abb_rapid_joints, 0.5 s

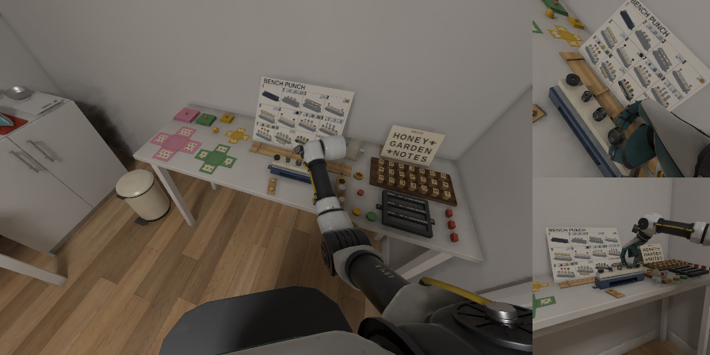R joints 32 7 69 0 -63 8, 621 -302 888, 3 0 -100, 99 -17 3, 37, tips 15 21 125, 24 73 125, 6 73 126, -10 41 61, -22 40 54. Torso joints 419. Base. Camera 71 -17 1517, 63 -11 -77, -17 -99 0
MoveAbsJ [31.9,6.5,69.4,0.4,-62.5,8.1], vmax, fine, tool0;
g_MoveTo 37.3;
Set_thumb [15.5,20.6,124.6];
Set_index [24.0,73.1,125.4];
Set_middle [6.5,72.8,125.6];
Set_ring [-9.9,40.6,60.7];
Set_little [-21.7,40.5,54.5];
Set_torso [418.7];
Set_base [0.0,0.0,0.0];

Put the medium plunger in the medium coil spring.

MoveAbsJ [21.1,14.2,88.4,-0.7,-73.0,22.5], vmax, fine, tool0;
g_MoveTo 39.0;
Set_thumb [15.5,19.9,124.6];
Set_index [24.1,74.0,125.4];
Set_middle [6.5,73.8,125.6];
Set_ring [-9.9,40.4,64.9];
Set_little [-21.4,39.8,58.0];
